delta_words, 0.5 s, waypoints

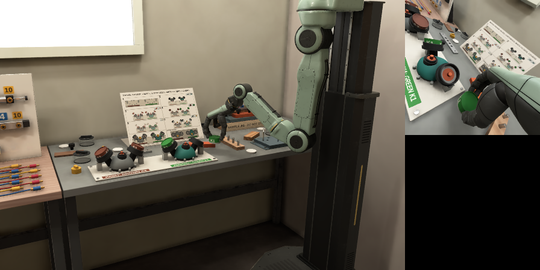R 62 492 1714, -4 100 -1, -82 -3 57, 50, tips 20 21 149, 31 90 150, 9 90 149, -14 52 67. Base. Camera 568, 0 27 96, 100 0 0

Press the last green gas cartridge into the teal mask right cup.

R left 39 up 39 near 29 tipnear 5 ccw 4 tipleft 17 close 15t501517497i499491498m500492498r500500500 B500500500
